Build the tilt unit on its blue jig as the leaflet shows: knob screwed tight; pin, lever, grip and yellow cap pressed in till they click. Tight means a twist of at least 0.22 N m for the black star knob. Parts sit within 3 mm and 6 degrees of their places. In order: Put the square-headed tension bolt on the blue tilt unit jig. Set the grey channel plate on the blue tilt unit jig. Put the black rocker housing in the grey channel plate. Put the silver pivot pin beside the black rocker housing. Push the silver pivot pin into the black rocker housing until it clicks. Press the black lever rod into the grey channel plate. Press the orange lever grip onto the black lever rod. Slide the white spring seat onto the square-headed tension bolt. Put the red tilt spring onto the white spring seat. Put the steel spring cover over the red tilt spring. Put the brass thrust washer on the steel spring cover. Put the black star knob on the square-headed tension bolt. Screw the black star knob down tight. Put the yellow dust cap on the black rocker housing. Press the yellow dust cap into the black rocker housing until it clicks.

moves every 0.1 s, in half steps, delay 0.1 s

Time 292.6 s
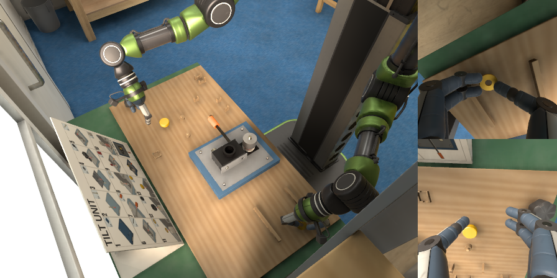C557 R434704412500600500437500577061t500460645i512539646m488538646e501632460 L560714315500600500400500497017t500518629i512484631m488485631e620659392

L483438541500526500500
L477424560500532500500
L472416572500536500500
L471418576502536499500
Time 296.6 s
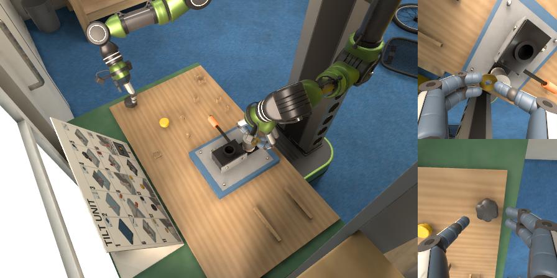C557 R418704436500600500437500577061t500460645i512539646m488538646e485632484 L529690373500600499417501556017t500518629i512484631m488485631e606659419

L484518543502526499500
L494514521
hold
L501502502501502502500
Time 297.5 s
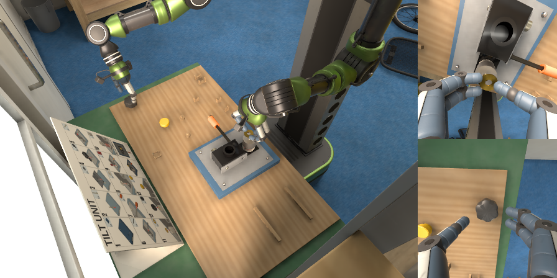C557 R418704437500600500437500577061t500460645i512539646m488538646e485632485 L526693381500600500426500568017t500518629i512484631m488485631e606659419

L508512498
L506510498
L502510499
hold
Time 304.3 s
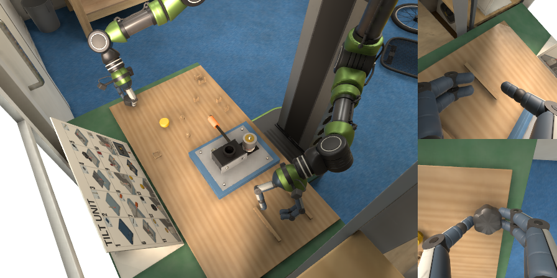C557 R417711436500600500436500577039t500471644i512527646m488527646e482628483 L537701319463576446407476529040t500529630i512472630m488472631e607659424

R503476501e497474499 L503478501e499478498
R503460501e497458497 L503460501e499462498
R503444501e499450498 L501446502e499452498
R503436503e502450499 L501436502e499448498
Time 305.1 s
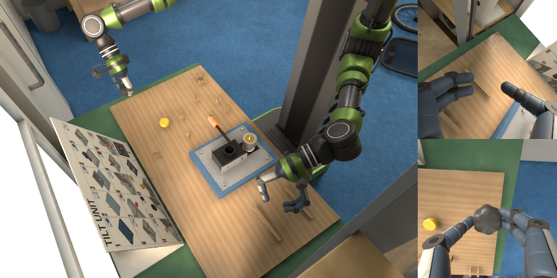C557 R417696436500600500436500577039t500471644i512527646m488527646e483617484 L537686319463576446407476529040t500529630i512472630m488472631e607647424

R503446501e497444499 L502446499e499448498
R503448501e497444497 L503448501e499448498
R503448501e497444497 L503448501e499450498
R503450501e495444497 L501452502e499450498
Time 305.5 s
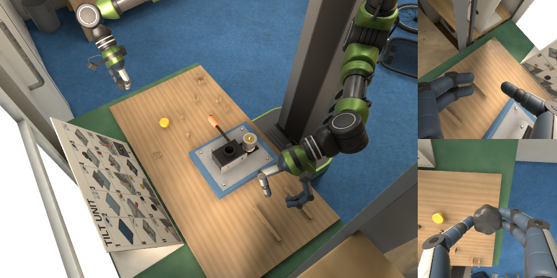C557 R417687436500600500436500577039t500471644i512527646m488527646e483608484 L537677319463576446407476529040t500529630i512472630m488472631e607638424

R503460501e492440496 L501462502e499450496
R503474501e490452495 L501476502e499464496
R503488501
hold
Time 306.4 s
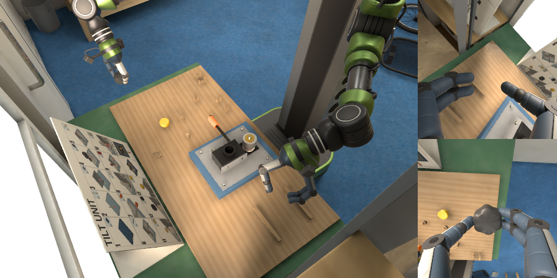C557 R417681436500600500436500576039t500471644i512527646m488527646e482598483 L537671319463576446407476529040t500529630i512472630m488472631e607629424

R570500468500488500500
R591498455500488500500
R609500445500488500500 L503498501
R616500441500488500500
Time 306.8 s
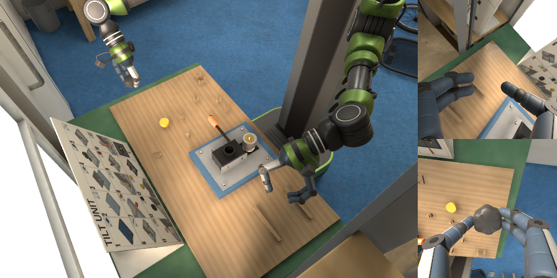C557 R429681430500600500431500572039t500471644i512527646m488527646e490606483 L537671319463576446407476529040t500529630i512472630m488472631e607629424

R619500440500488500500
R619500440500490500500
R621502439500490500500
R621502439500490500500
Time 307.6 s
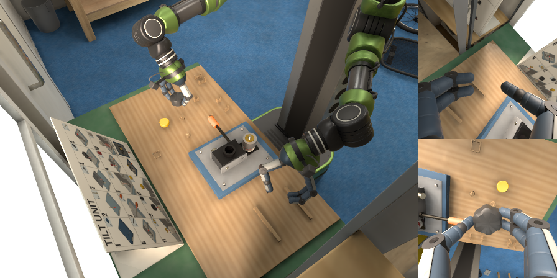C557 R471682409500600501422499563039t500471644i512527646m488527646e516619482 L537671319463576446407476529040t500529630i512472630m488472631e607629424

R622502441497490499500t500517496i500485496m500483495
R620502441497490499500
R620504441499490498500
R619504440500490500500
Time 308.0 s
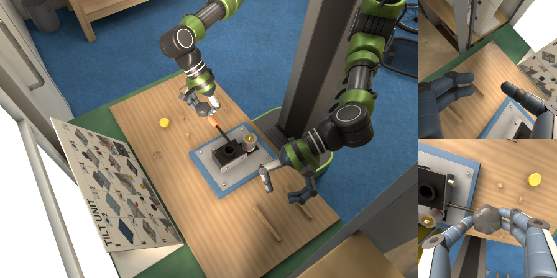C557 R492682398500600500418500558039t500470645i512526646m488526646e525621481 L537671319463576446407476529040t500529630i512472630m488472631e607629424

R619506440500490500500
R617508440497488499500
R612512444497488499500
R602516449497488499500
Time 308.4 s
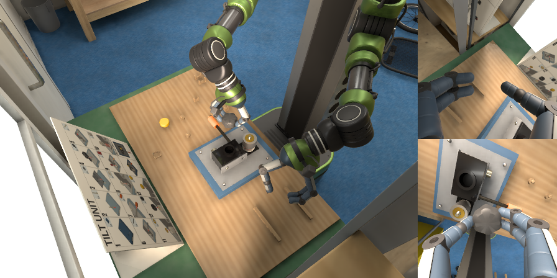C557 R513684387500600500415499552039t500470645i512526646m488526646e530621477 L537671319463576447407476529040t500529630i512472630m488472631e607629424

R578518463500490500500
R552518478500490500500
R526514490
R511506496
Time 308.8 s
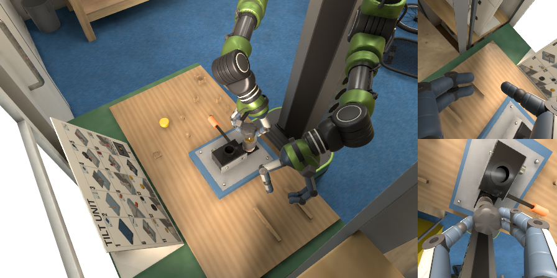C557 R526687381499600501411499547039t500470645i512526646m488526646e534619471 L538671319463576447407476529040t500529630i512472630m488472631e607629424

hold
hold
hold
R499504504497500499500
R499508504
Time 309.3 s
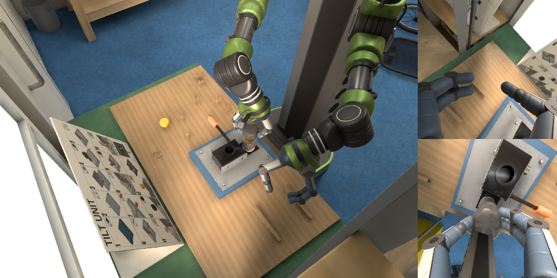C557 R527688380500600500411499546039t500470645i512526646m488526646e534619471 L537671319463576447407476529040t500529630i512472630m488472631e607629424

R499512504
R499510504
R501508504
R501506504
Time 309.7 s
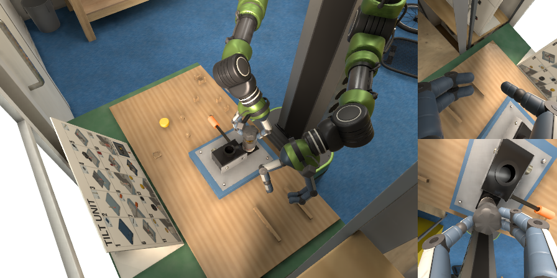C557 R526690381500600500411500546039t500470645i512526646m488526646e534619471 L537671319463576447407476529040t500529630i512472630m488472631e607629424

R501506502
R501506502
R501504502
hold
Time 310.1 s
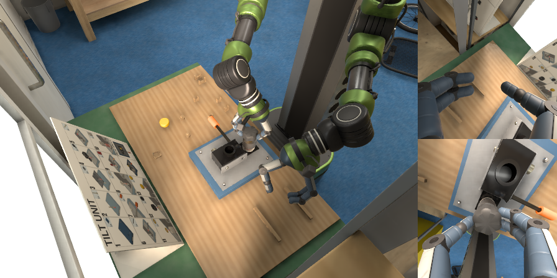C557 R526691381500600500411500546039t500470645i512526646m488526646e534619471 L537671319463576447407476529040t500529630i512472630m488472631e607629424

hold
R501502504499522498500t500522494i500483495m500481494
R501502504499548498500t500526492i500480494m500478493
R501502504499572498500t500526491m500478492
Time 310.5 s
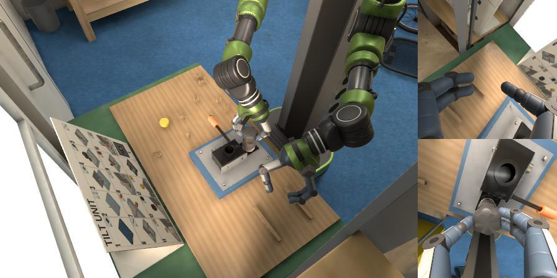C557 R526691380500600499414500552039t500470645i512526646m488526646e534619471 L537671319463576447407476529040t500529630i512472630m488472631e607629424

R501502504500588500500t500526491
R501502504500596500500m500477492
R501502504500598500500
R501502504497598499500
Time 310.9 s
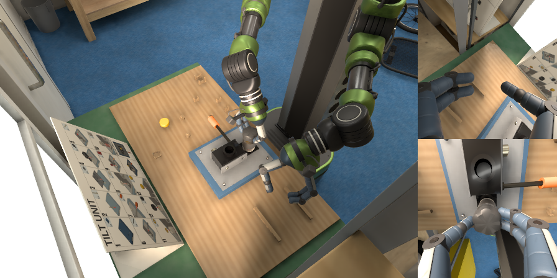C557 R526691381500600500451500587038t500470645i512526646m488526646e537623478 L538671319463576447407476529040t500529630i512472630m488472631e607629424

R501502504497594499500
R503502503498566501500
R503502501498536501500
hold
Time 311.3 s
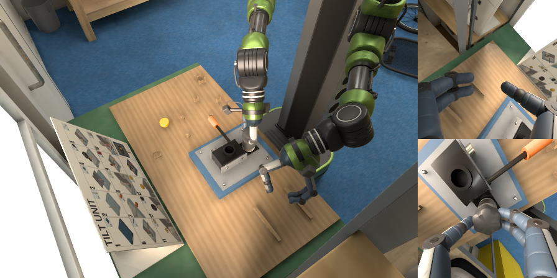C557 R526691381501600500497500600038t500470645i512526646m488526646e540624483 L538671319463576447407476529040t500529630i512472630m488472631e607629424

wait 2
Rt500520494i500485496m500483495
R501502504500498500500t500507499i500495499m500494499
Rt500499500i500501500m500501500
R501502504500494500500t500498500i500502500m500502500
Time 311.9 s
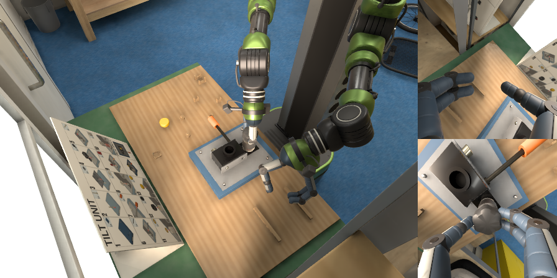C557 R526691380501600500500500600039t500470645i512526646m488527646e541624483 L537671319463576447407476529040t500529630i512472630m488472631e607629424

R501502504498476501500t500497500i500503500m500503500
R501502504500450500500t500496500i500504500m500504500
R501500504503418501500t500494500i500507500m500507500
R501498502505392503500t500496500
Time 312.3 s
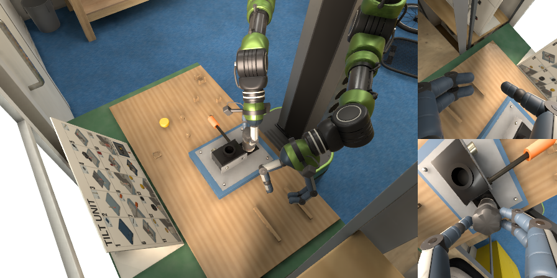C557 R526692381500600500487500599046t500466645i512530646m488530646e540624483 L537671319463576447407476529040t500529630i512472630m488472631e607629424

R502496499506376505500t500499500
R501496497506370506500
R502496499504370507500
R503498501504370507500
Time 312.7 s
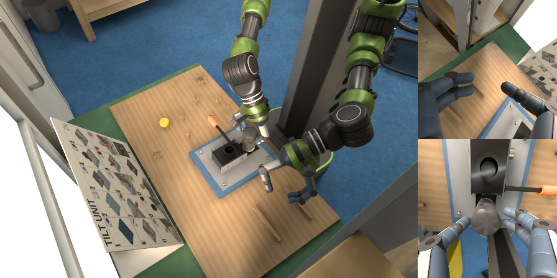C557 R526692381496600503427495568055t500463645i512535646m488535646e536621474 L537671319463576447407476529040t500529630i512472630m488472631e607629424

R501498504502368506500
R501496504501368502500
R501496504500370500500
R501496504502370499500
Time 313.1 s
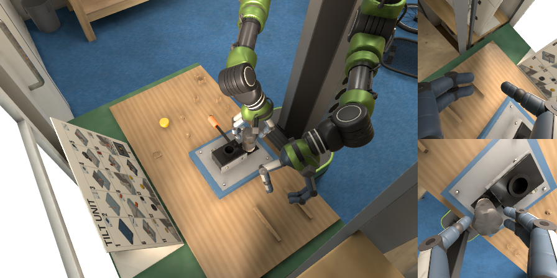C557 R526692381491600498401491496055t500463645i512535646m488535646e534615463 L537671319463576447407476529040t500529630i512472630m488472631e607629424

R501498504501370502500
R501498504501370502500
R501498504501370502500
R502498506503368501500
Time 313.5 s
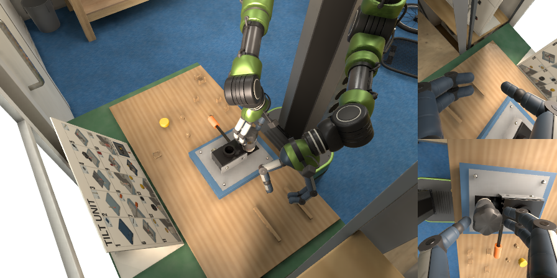C557 R526692381494599492433490427055t500463645i512535646m488535646e534608453 L537671319463576447407476529040t500529630i512472630m488472631e607629424

R502498506503368501500
R501496504501370502500
R499496504501370502500
R501498504501370502500
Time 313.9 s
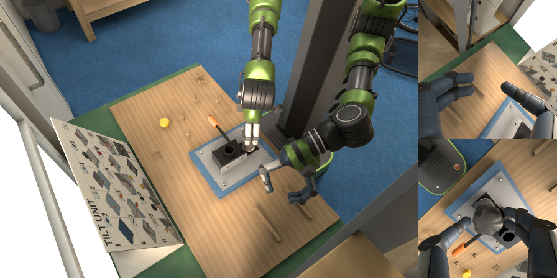C557 R526692381501600490505490401055t500463645i512535646m488535646e537606450 L537671319463576447407476529040t500529630i512472630m488472631e607629424

R499498503501370502500
R501500502499368503500
R499498503499368503500
R501498504499368503500
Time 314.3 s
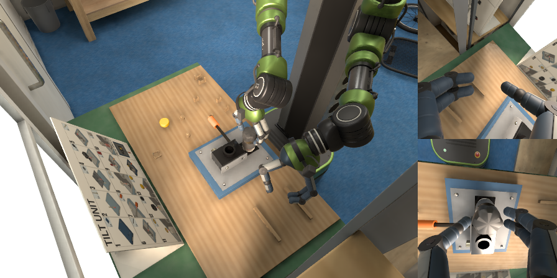C557 R526692381508599493574490434055t500463645i512535646m488535646e541611456 L537671319463576447407476529040t500529630i512472630m488472631e607629424

R501498502499370503500
R501500502499370503500
R499500503499370503500
R499498503499370503500
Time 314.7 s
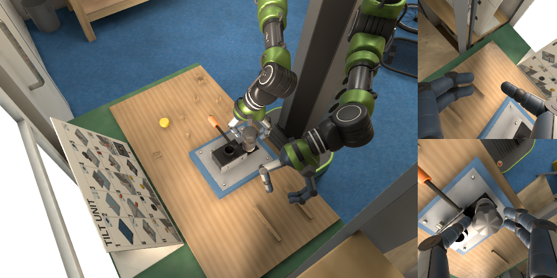C557 R526692380510600500599490507055t500463645i512535646m488535646e543618466 L537671319463576447407476529040t500529630i512472630m488472631e607629424

R501498502498370501500
R501498502496376501500
R500498500496414501500
R498498501496456501500
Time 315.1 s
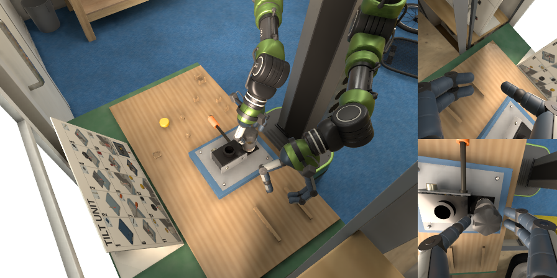C557 R526692381506600507566490575055t500463645i512535646m488535646e542622475 L537671319463576447407476529040t500529630i512472630m488472631e607629424

hold
hold
hold
R501498504t500504500i500496500m500496500
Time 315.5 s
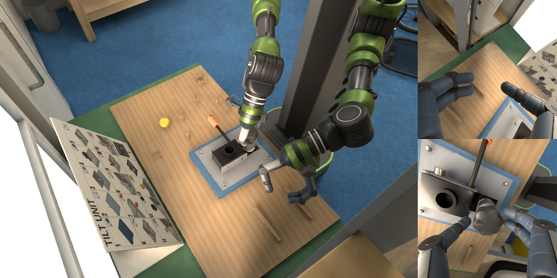C557 R526692380504600507550492586055t500463645i512535646m488535646e542622477 L537671319463576447407476529040t500529630i512472630m488472631e607629424

Ri500495500
R501498504500502500500t500505500m500496500
R503498503t500504500i500495500m500496500
R503498503500502500500t500504500i500495500m500496500
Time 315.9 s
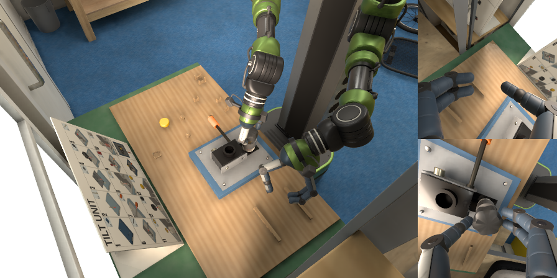C557 R526692381505600507550492586046t500468645i512531646m488532646e542623477 L537671319463576447407476529040t500529630i512472630m488472631e607629424

R503498503500506500500t500504500m500496500
R501498502500524500500t500499500i500501500m500496500
R501498504500550500500t500505499i500497499m500497500
R501498504499582498500t500516496i500488497m500490498
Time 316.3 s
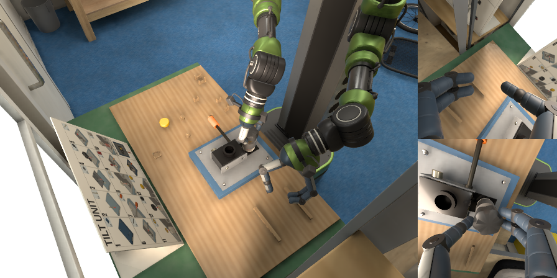C557 R526692381505600507558492581043t500469645i512529646m488529646e542622477 L537671319463576447407476529040t500529630i512472630m488472631e607629424

R501498504499608498500t500526491i500481495m500482495
R499498504500624500500t500527490i500479494m500480494
R501498504502630499500t500527490i500479494m500479494
R501498504502630499500
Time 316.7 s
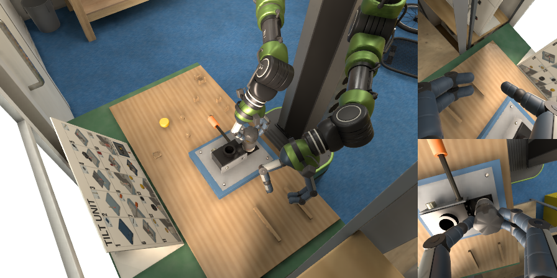C557 R526692381509600502595491531038t500472644i512527646m488528646e543620472 L537671319463576447407476529040t500529630i512472630m488472631e607629424

R501498504502630499500
R501498504502630499500
R501498504502632499500
R501498504502632499500
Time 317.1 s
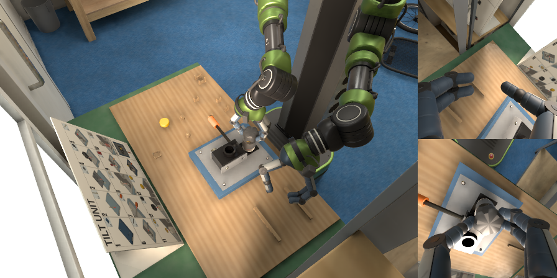C557 R527692381508599494589490455038t500472644i512527646m488528646e543615461 L537671319463576447407476529040t500529630i512472630m488472631e607629424

R503498503504632499500
R503498503503630497500
R501498504501630497500
R501498504501630497500
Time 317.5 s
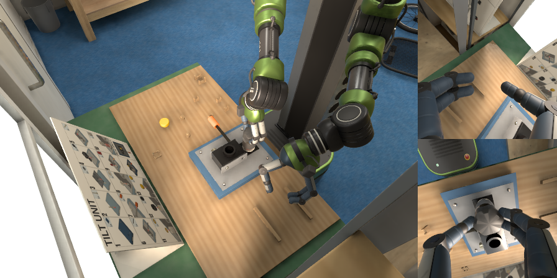C557 R527692381503600490530490405038t500472644i512527646m488528646e540607452 L537671319463576447407476529040t500529630i512472630m488472631e607629424

R501498504501630497500
R501498504501632497500
R501498504501632497500
R501498504501632497500
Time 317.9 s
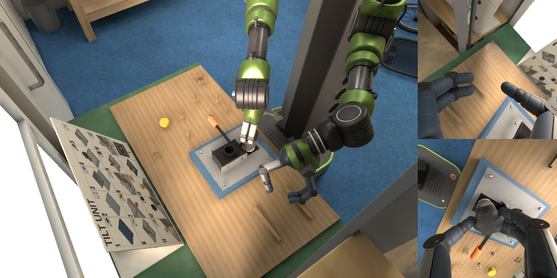C557 R527692381496600491454490412038t500472644i512527646m488528646e536606450 L537671319463576447407476529040t500529630i512472630m488472631e607629424

R501498504501630497500
R503498503499630498500
R503498501499630498500
R503498501499630498500
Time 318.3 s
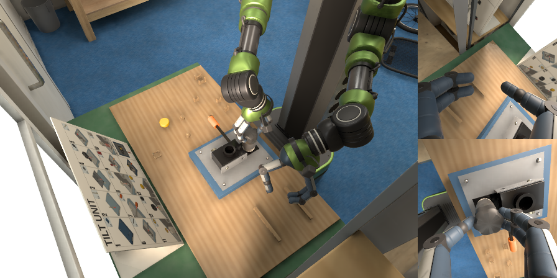C557 R527692380491600497405491471038t500472644i512527646m488528646e534611457 L537671319463576447407476529040t500529630i512472630m488472631e607629424

R501498502499630496500
R501498502497632499500
R501498502497632499500
R501498502497632499500
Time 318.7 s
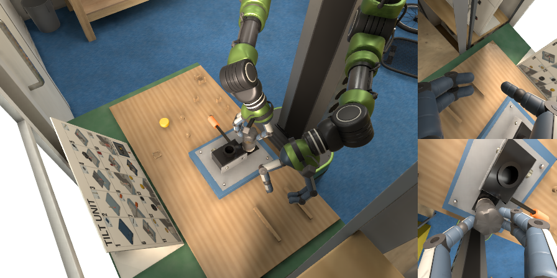C557 R527692381492600505412491547038t500472644i512527646m488528646e535618468 L537671319463576447407476529040t500529630i512472630m488472631e607629424

R501498502497630499500
R501498502498630501500
R500498500498622501500
R500498500496586501500
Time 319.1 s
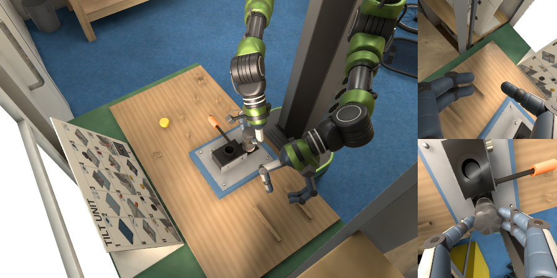C557 R527692381499600509472491596038t500472644i512527646m488528646e538622476 L537671319463576447407476529040t500529630i512472630m488472631e607629424

hold
R501498502499516503500i500478493m500478493
R501498502499504503500
hold
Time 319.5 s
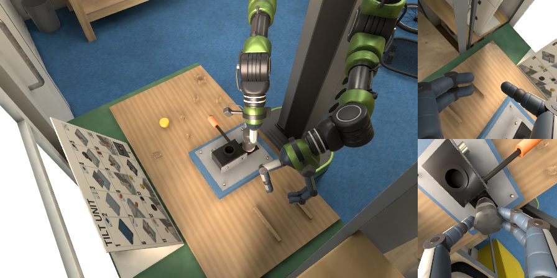C557 R527692381501600508500492600038t500472644i512527646m488528646e540623478 L537671319463576447407476529040t500529630i512472630m488472631e607629424

hold
Rt500520494i500483495m500484495
R501498502500498500500t500507499i500494499m500494499
Rt500499500i500501500m500501500
R499498503500494500500t500498500i500502500m500502500
